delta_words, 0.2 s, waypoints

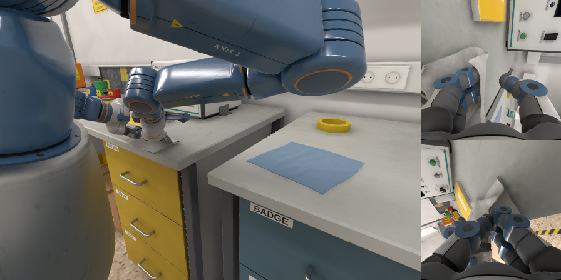R -159 194 617, -13 62 78, -4 78 -63, 0, tips 0 -6 116, 16 9 120, -16 9 120. L -230 192 702, 58 44 69, 29 -90 34, 24, tips 0 24 116, 15 -23 118, -15 -23 117. Camera 1135, -1 35 94, 100 4 0

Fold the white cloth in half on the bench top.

R right 0t500506496i499495498m502495498 L down 3 away 3 close 10t500494500i500505500m500505500
